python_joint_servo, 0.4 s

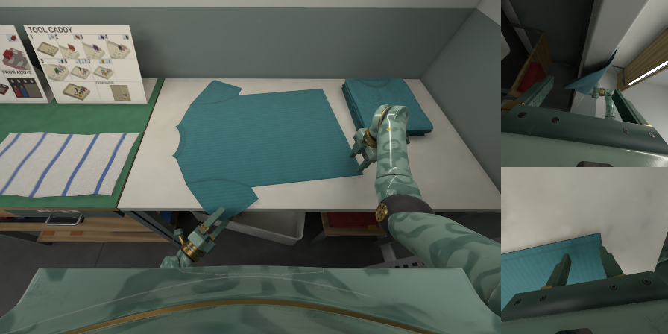R joints 36 10 13 60 143 114 29, 509 -382 838, 0 0 -100, -99 -13 0, 53. L joints -15 -4 2 67 142 -66 -36, 322 91 783, 77 -64 0, 1 0 100, 110. Torso joints 423. Base. Head 0 58. Camera 108 0 1445, 53 0 -85, 0 -100 0
right.servo_j([0.628, 0.169, 0.227, 1.039, 2.501, 1.987, 0.505])
right.gripper.move(0.053)
left.servo_j([-0.268, -0.063, 0.040, 1.164, 2.482, -1.144, -0.632])
left.gripper.move(0.110)
torso.move(0.423)
base.move(0.000, 0.000, 0.000)
head.move(0.001, 1.013)

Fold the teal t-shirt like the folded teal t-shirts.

right.servo_j([0.624, 0.159, 0.242, 1.019, 2.505, 1.947, 0.518])
left.servo_j([-0.291, -0.061, 0.029, 1.227, 2.456, -1.107, -0.608])
